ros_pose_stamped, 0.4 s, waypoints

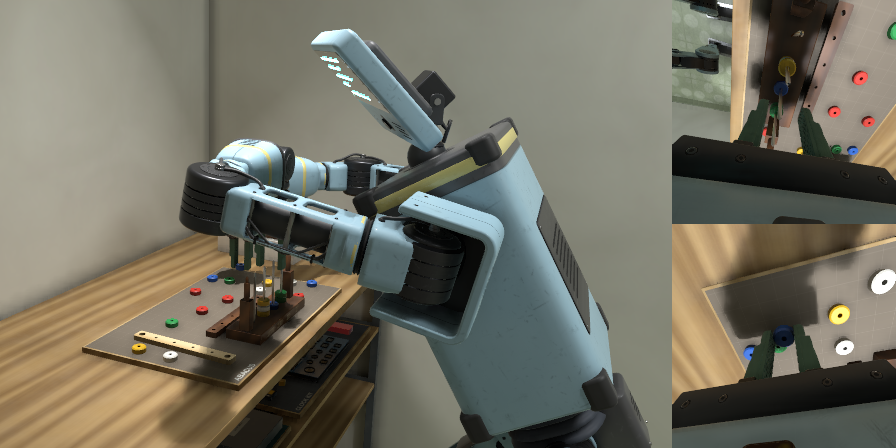R 606 -192 56, 0 0 -100, -100 1 0, 25. L 445 -18 139, 0 -1 -100, 100 -1 0, 38. Base. Camera -96 1141 573, 32 -91 -26, -94 -34 5
right_pose: {position: {x: 0.6058, y: -0.1923, z: 0.0560}, orientation: {x: -0.705, y: 0.709, z: -0.003, w: 0.001}}
right_gripper: {position: 0.0247}
left_pose: {position: {x: 0.4449, y: -0.0179, z: 0.1392}, orientation: {x: 0.710, y: 0.704, z: -0.002, w: 0.005}}
left_gripper: {position: 0.0377}
base: {forward: 0.0000, left: 0.0000, turn_left: 0.000}

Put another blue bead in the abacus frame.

right_pose: {position: {x: 0.5546, y: -0.1395, z: 0.0960}, orientation: {x: -0.705, y: 0.709, z: 0.000, w: -0.001}}
right_gripper: {position: 0.0000}
left_pose: {position: {x: 0.4893, y: 0.0556, z: 0.1629}, orientation: {x: 0.710, y: 0.704, z: 0.002, w: 0.003}}
base: {forward: 0.0000, left: -0.0002, turn_left: 0.000}
